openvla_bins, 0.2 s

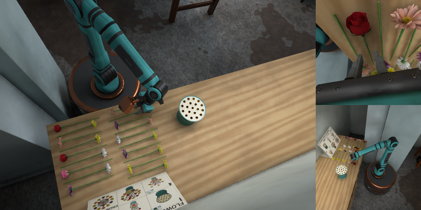R -122 30 1173, -54 45 71, 34 89 -31, 28. Base. Camera 1968, 11 -37 -92

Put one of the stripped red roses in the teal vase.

117 136 140 128 128 128 65 128 128 128
